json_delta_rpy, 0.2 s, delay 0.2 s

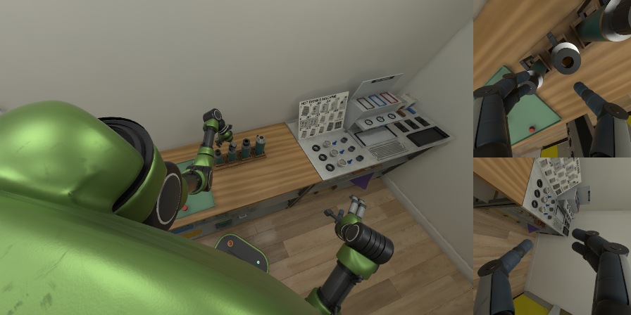R 460 -255 382, 89 -9 -45, 45 -4 89, 62, tips 0 -40 146, 12 39 147, -12 39 147. L 564 390 204, 1 3 -100, 8 -100 -3, 68, tips 0 43 146, 12 -42 147, -12 -42 147. Base. Head 31 58. Camera 94 35 1008, 46 27 -85, 51 -86 0

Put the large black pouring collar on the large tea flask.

{"right": {"position": {"x": 0.0, "y": 0.3, "z": 0.1}}, "left": {"position": {"x": -43.6, "y": 27.1, "z": -12.8}, "rotation": {"roll": 0.0, "pitch": -0.2, "yaw": 4.5}, "grip": 0.62}}
